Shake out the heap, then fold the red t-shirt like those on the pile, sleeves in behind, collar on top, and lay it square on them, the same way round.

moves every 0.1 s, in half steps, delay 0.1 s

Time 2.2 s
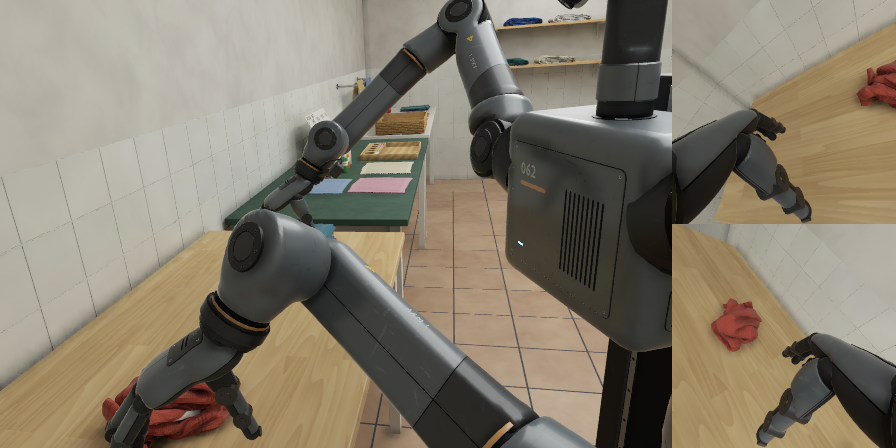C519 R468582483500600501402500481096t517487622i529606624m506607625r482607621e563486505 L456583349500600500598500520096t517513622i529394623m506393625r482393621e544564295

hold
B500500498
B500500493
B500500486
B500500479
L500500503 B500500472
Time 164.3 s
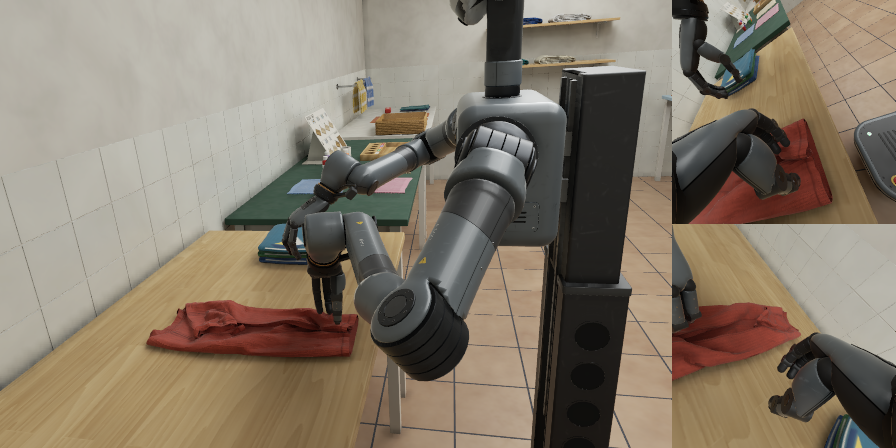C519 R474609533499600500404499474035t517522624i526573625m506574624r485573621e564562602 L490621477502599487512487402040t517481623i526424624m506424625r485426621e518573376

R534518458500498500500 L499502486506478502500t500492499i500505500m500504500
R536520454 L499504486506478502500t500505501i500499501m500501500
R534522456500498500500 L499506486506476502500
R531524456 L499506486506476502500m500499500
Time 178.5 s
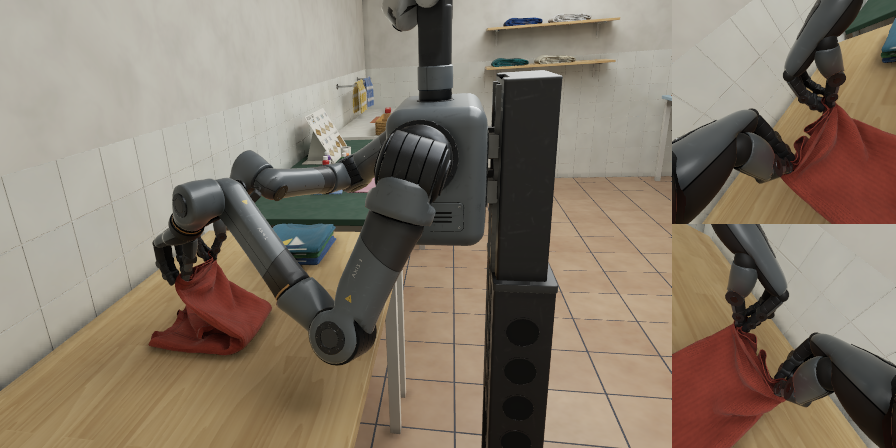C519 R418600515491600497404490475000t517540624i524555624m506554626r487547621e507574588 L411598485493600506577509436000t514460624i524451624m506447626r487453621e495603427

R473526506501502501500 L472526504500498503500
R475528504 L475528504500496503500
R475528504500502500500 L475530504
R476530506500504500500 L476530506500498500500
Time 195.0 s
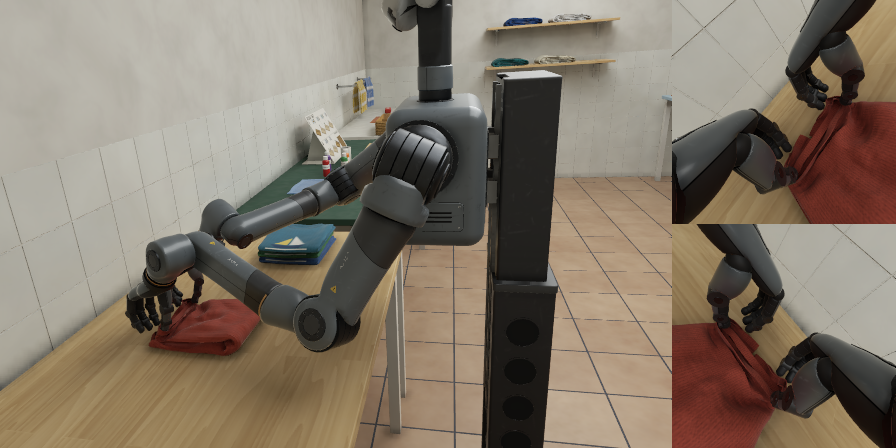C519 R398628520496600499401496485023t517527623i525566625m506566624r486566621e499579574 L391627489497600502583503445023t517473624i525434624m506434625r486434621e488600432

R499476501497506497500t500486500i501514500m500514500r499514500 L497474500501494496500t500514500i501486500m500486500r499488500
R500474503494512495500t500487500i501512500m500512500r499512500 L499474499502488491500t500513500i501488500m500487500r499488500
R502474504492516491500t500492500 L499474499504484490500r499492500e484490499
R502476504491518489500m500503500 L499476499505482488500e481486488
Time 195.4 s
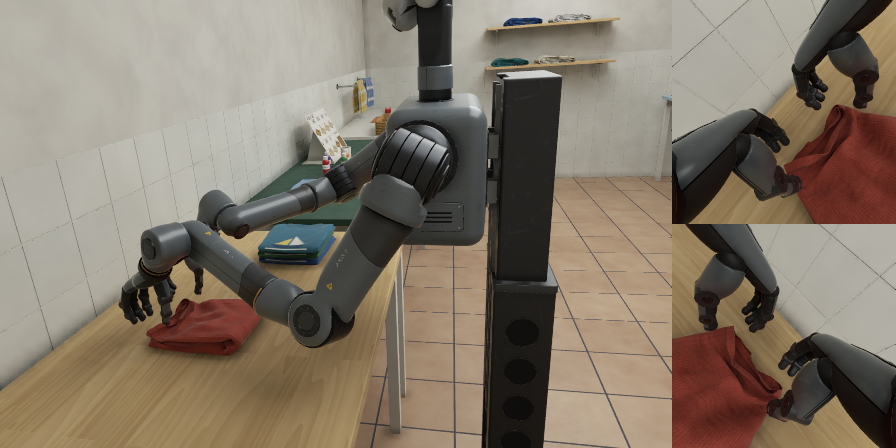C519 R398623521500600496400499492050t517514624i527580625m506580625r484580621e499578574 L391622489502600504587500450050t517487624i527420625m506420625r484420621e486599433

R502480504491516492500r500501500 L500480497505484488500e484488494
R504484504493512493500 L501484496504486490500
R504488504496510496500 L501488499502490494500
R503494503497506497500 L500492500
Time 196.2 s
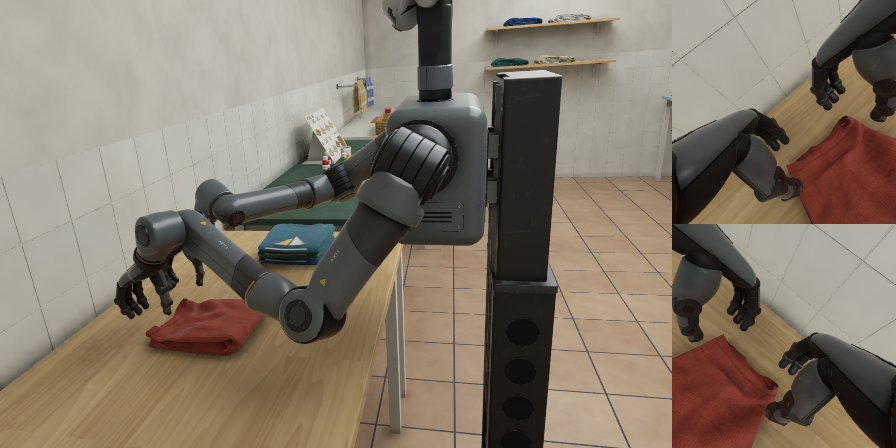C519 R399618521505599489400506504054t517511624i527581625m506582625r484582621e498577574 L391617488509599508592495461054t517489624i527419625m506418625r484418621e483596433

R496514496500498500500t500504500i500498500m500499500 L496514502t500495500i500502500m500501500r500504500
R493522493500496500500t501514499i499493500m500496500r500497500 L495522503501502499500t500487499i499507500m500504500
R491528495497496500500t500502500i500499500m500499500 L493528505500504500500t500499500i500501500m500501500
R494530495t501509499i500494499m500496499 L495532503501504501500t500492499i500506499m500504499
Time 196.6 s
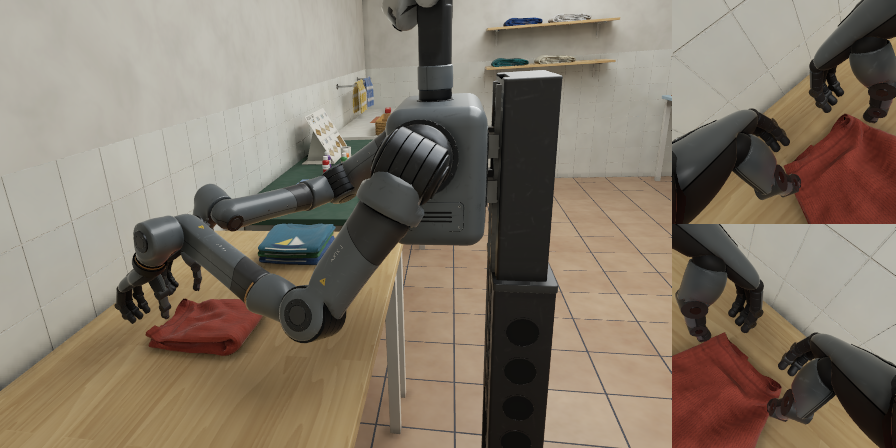C519 R398622520505599489400506503042t517520623i526577625m506579625r485579621e497578573 L390621489510599508592494460042t517481623i526423625m506421625r485421621e483596433

R497532497499498501500t500495500i500501500m500499500 L497532500503504500500t500504500i500499500m500501500
R500530500 L500532500
R500530500e501504499 L500530500
R500530500500500500500 L500528500
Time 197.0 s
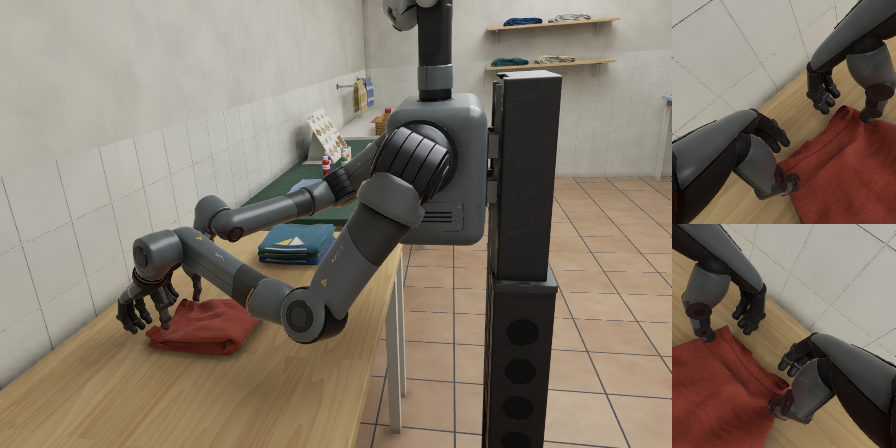C519 R397629520505599488400505501044t517517623i526577625m506578624r485578621e498579571 L389628489510599509591494458044t517483623i526423625m506422625r485422621e483597433

R500526500 L500526500i500499500
R501522499 L503522500
R500516500 L503516500
R500508500
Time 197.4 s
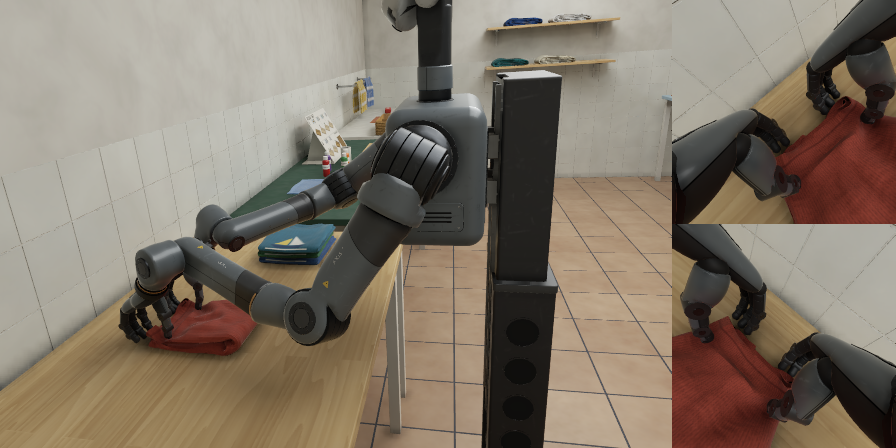C519 R397634520505599488400506501046t517516623i526577625m506578625r485578621e498580570 L389633489510599509591494458045t517484623i526422625m506422625r485422621e484598433

hold
Lt500501500
hold
Rt499500501 L500502500
R503504500 L500504500
R503508500 L501506501t500501501
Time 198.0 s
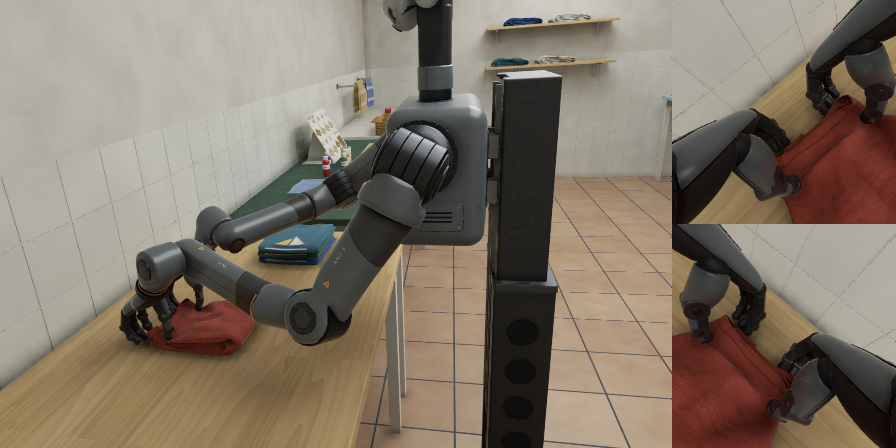C519 R397635520505599488400505501046t517515623i526577625m506578625r485578621e498581570 L389634489510599509591494458046t517484623i526422625m506422625r485422621e485598433

R503510500 L503508500
R503512500 L503510500
Rt500499500
R501512501
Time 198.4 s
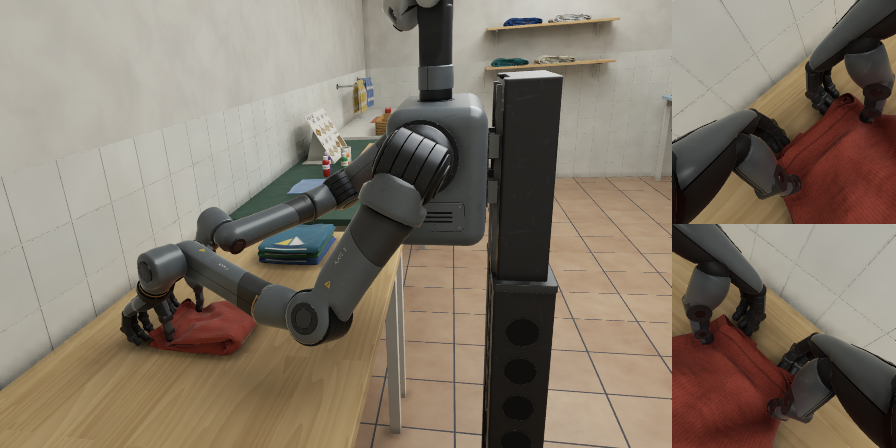C519 R397635520505599488400505501045t516516624i526577625m506578625r485578621e498581570 L390635489510599509591495458046t517484624i526422625m506422625r485422621e485598433

Lt500502500
hold
Rt500498500
hold
Rt500501500i500498500m500498500r500498500 Lt500499500i500501500m500502500r500502500
Rt500504500i500495500m500495500r500495500 L501506499t500495500i500505500m500505500r500505500
R503512500m500495500 L503508500m500505500
R506512500t500504500i500495500m500495500r500495500 L503508500t500495500i500505500m500505500r500505500
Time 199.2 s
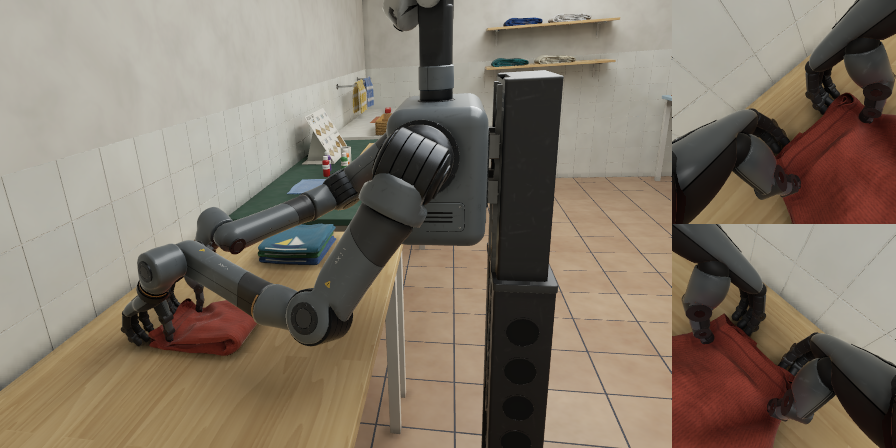C519 R397635520505599488400506501042t517517624i526575625m506576625r485577621e498581570 L390635489510599509591494458043t516483624i526424625m506424625r485424621e485598433

Rt500504500i500495500m500495500r500495500 L501508499t501495500i500504500m500505500r500505500
R503512500t501504500i500495500m500495500r500495500 L501510499t501495500i500504500m500505500r500505500
Ri500495500m500495500r500495500 L501510499t501495500i500504500m500505500r500505500
R503512500t501504500i500495500m500495500r500495500 L503510500t501494500i500505500m500505500r500505500
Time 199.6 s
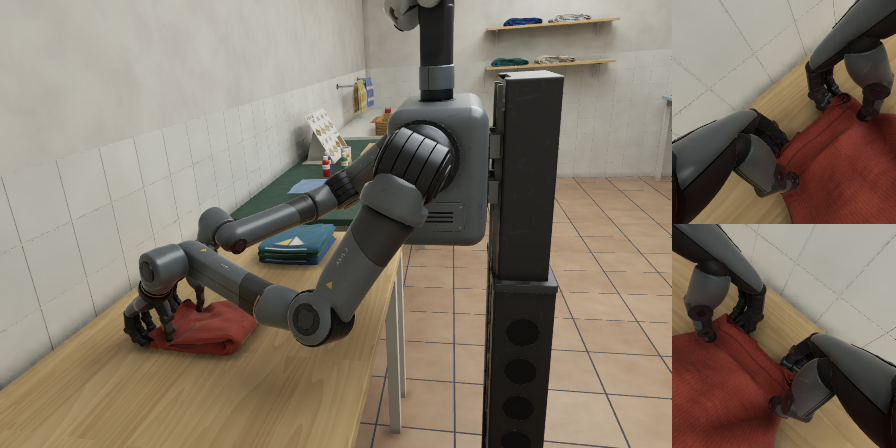C519 R398635520505599488400506501032t516521623i526569625m506569625r485570621e499581570 L391635489510599509591494458033t516479624i526429625m506430625r485430621e486598433

R503512500t500504500i500495500m500495500r500495500 Lt501494500i500505500m500505500r500505500
R503512500t500504500i500495500m500495500r500495500 L501510501t501494500i500505500m500506500r500505500
Rt500504500i500495500m500495500r500495500 L503512500t501493500i500505500m500506500r500505500
R501512499t501505500i500495500m500494500r500495500 Lt501493499i500505500m500506499r500505500
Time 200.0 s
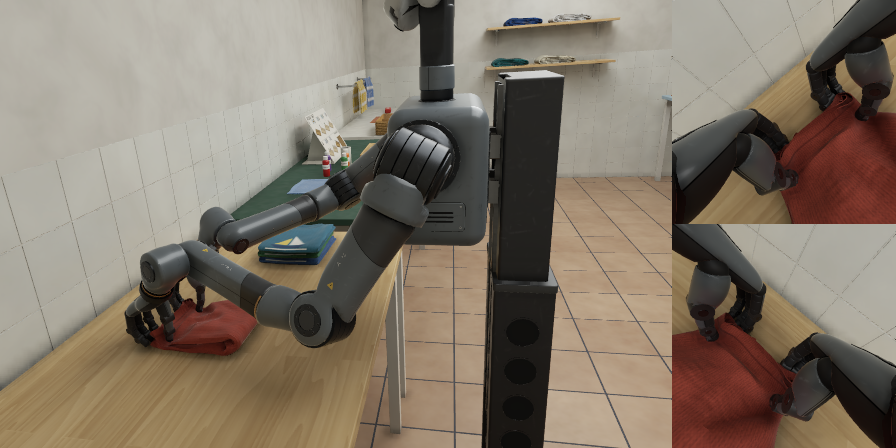C519 R399635520505599488400505501024t516523623i525563625m506564625r486564621e499582570 L391634489510599509591494458024t516476624i525435625m506436625r486436621e486599433

R503512500i499494500m500494500r500495500 L501512499t501497499i500505500m500506499r500505500
R503512500t501506500i499494500m500494500r500495500 L503512500i500505500m500506499r500505500
Rt501506500i499494499m500494499r500495500 Li500505500m500506500r500505500
R501514499t500501500i499493499m500493499r500495500 Li499505500m500506500r500505500
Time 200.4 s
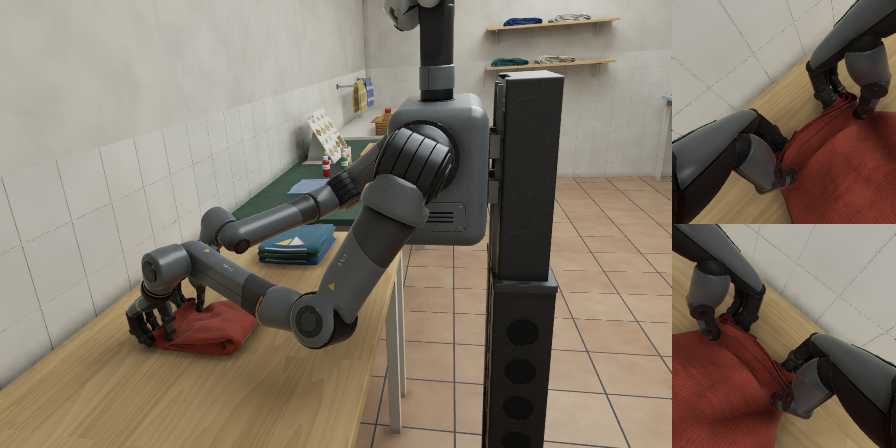C519 R400635520505599488400505501015t516526624i524557625m506558625r486558621e500582571 L392635489510599509591494458016t516474624i525441625m506442625r486442621e487599433

R504514498i499494500m500493500r500495500 L503510500i499506500m500506499r500505500
Ri500495500m500494500r500494500 Li499506500m500507499r500506500
Rt501505499i500496499m500497499r501494500 Li499506499m500507499r501506500
Rt502520495i499491496m500494496 Lt501498500m500505499
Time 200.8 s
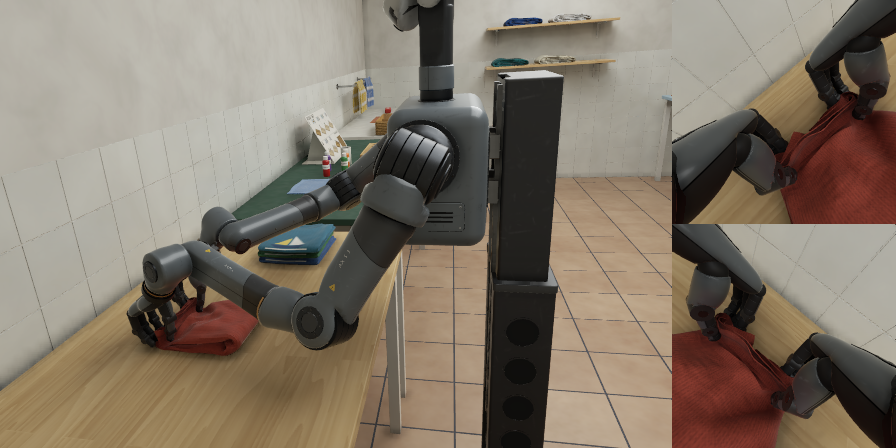C519 R400635519505599488400505501009t516526624i524551625m506552626r487552621e500582571 L392635489510599509591495458011t516474623i524447625m506446626r487448621e487599432

Rt504533488i499484492m500490494 Lt501486497i499508497m500505497
Rt505539484i499482491m500488494 Lt503472492i499514494m500508495
Lt505462484i498521490m500511493
hold
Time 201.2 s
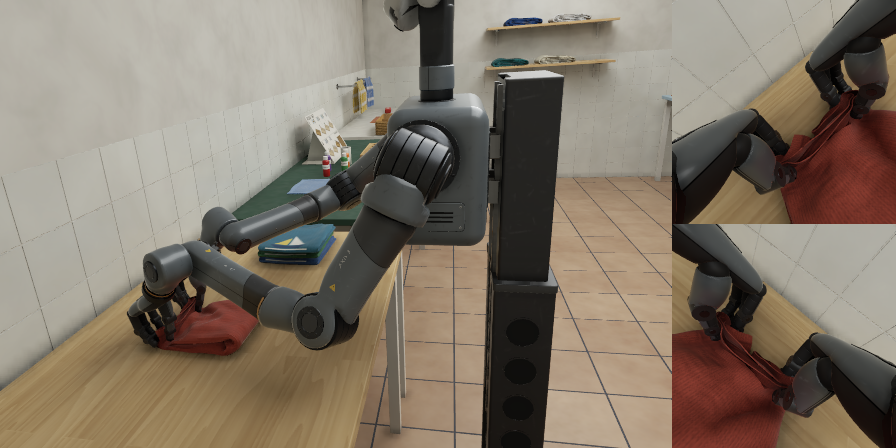C519 R400635519505599488400505501002t516531623i524548624m506551625r487547621e500582571 L393635489510599509591495458004t516470623i524451624m506450625r487453621e487599432

Rt506536484i498479489m500486493 Lt505465484i498522489m500512494
Lt505464484
Rt506537484i498478489 Lm500513494
Lt505464484
Rt506537483m500485492 Li498522489
Lm500513493
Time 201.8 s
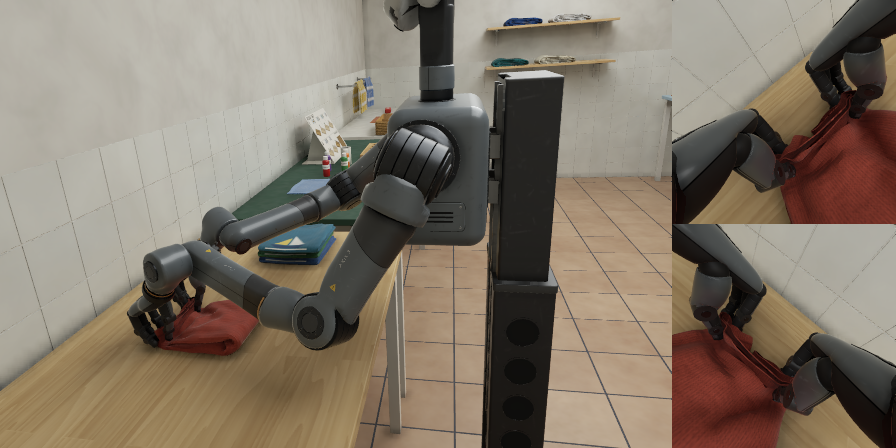C519 R400635519505599488400505501002t516532623i524549624m506552626r487547621e500582571 L393634489510599509591495458001t516468623i524451624m506450625r487453621e487599432

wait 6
Lt505463483
hold
R500510500 L500508500
R500504500 L500502500
R500496500 L500494500
R501486501 L501484499
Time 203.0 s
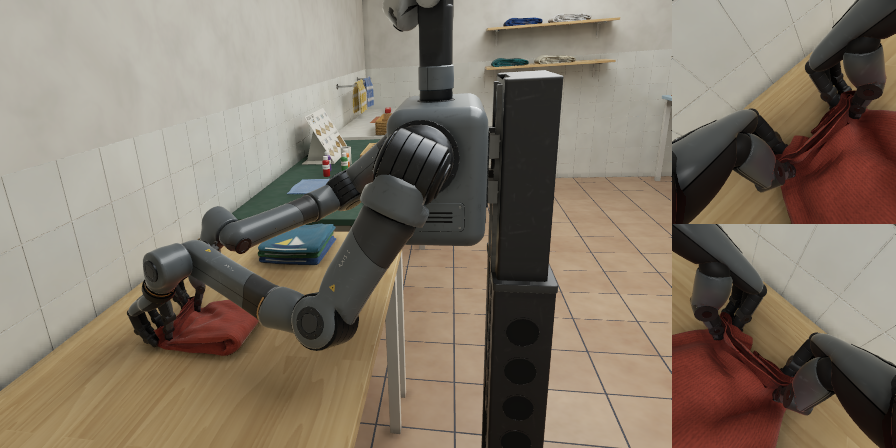C519 R400634519505599488400505501001t516532623i524549624m506551626r487547621e500582571 L393634489510599509591494458001t516468623i524451624m506450625r487453621e487600432

R501480501 L501478499
R503476500t506538483 L501476499
R503474500 L503474500
R503476500 L503476500
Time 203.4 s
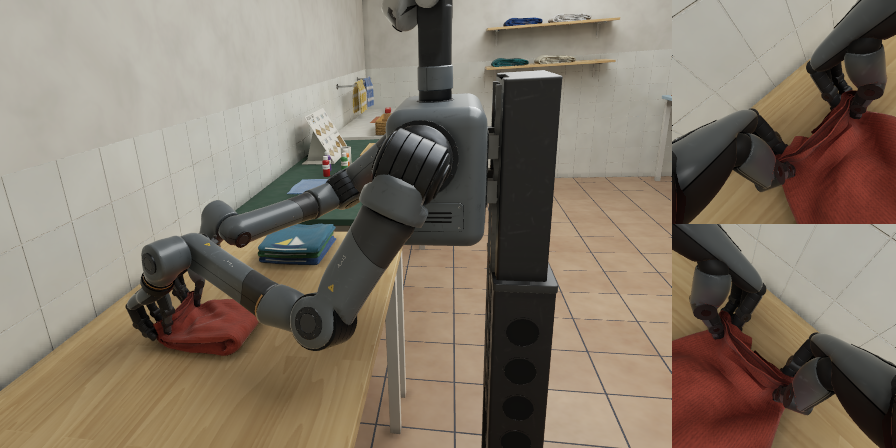C519 R401630519505599488400505501001t516532624i524549624m506551626r487547621e500582572 L393630489510599509591494458000t516468623i524451624m506450625r487453621e487599432

R504476498m500485492 L504476498
R505476497 L504476498
R507478498 L505478497
R506480500t506538482 L507480498
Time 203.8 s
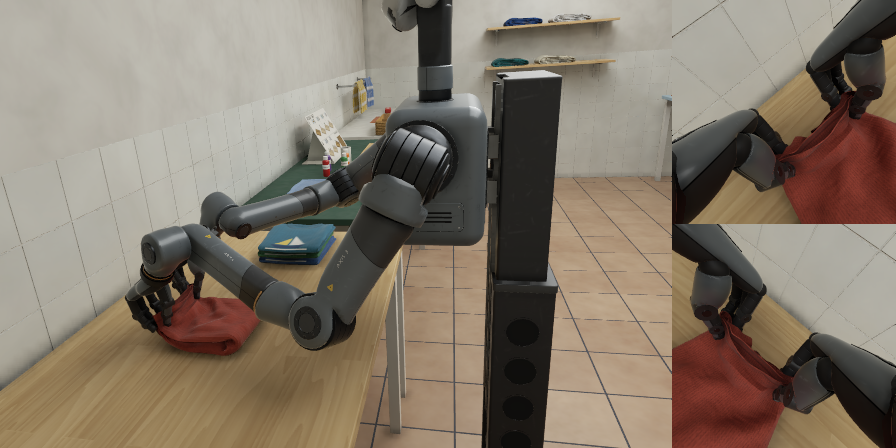C519 R402625519505599488400505501001t516533624i524549624m506552626r487547621e500580574 L394624488510599509591495458000t516468623i524451624m506450625r487453621e487599432

R506484500 L506484500
R504486498 L503486500
L501492499
R500498500
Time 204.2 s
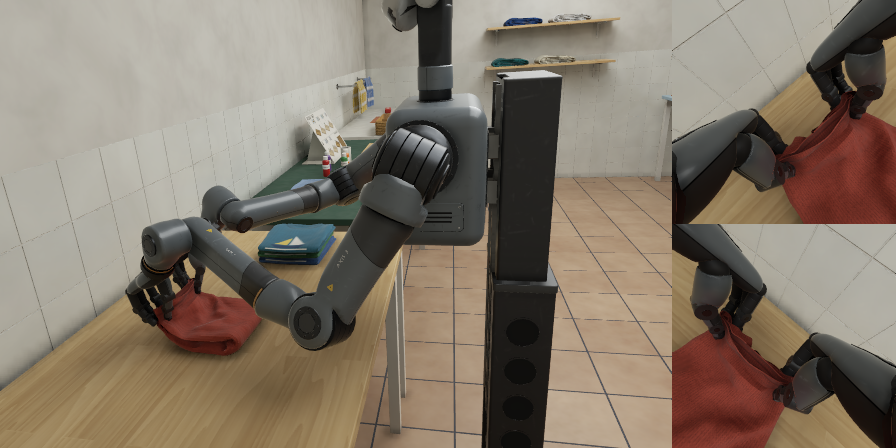C519 R403622519505599488400505501001t516533624i524549624m506552626r487547621e500580575 L395621488510599509591494458000t516468623i524451624m506450625r487453621e486599431

hold
hold
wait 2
R503488500 L504490498
R507478498e498488511 L508478500
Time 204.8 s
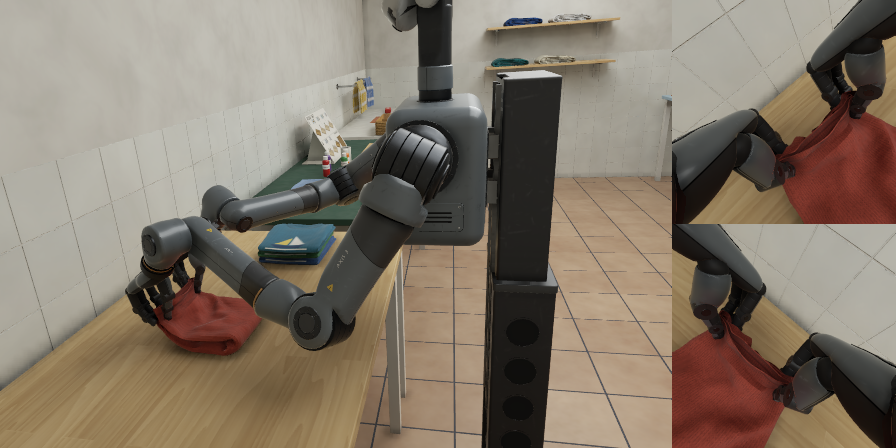C519 R403622519505599488400505501001t516533624i524549624m506552626r487547621e500580575 L395621488510599509591494458000t516468623i524451624m506450625r487453621e486599431

R513466498e498486514 L513468498
R515458498 L517460496
R517456496 L520458496
R517458496 L520458496
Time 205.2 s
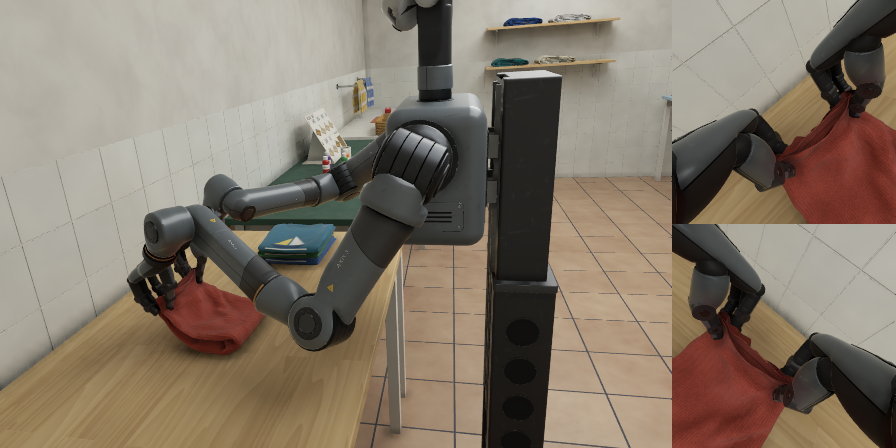C519 R405614518505599488400505501001t516533624i524549625m506552626r487547621e500578577 L398613488510599509591495458000t516468623i524451624m506450625r487453621e486599431

R518460498 L521460495
R520460496 L521460495
R522460496 L522462496500500500500
R525460496 L525462496
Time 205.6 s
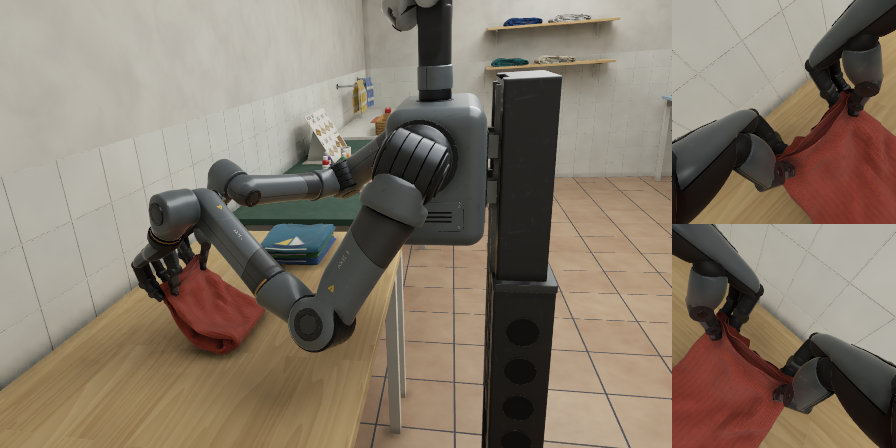C519 R409605517505599488400505501001t516533624i524549625m506552626r487547621e500576579 L402605486510599509591495458000t516468623i524451624m506450625r487453621e487599430

R528464496 L527464494500500500500
R529464494 L528464493
R528464493500500503500 L529464494501500501500
R527464494 L529464494
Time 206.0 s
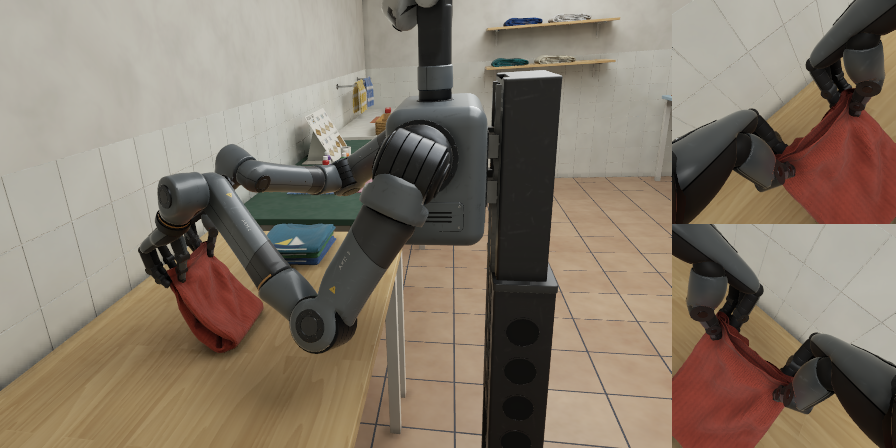C519 R415597516505599487400505501001t516533624i524549625m506552626r487547621e501575581 L408597485509599509591496459000t516468623i524451624m506450625r487453621e487599430

R528464496 L528464493
R529462494500498500500 L527462494499500501500
R529462494500498503500 L528462496500500503500
R529464494 L529464494
